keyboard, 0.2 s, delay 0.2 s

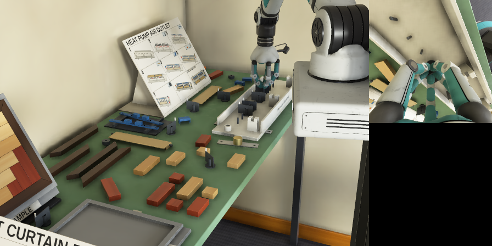R 280 623 1793, -1 100 -2, -44 -2 -90, 10, tips 0 -13 146, 11 -5 146, 8 11 145, -7 11 146, -11 -5 146. Base. Camera 688, -1 40 92, 100 3 0

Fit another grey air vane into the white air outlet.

> a1 f4 s1 x4
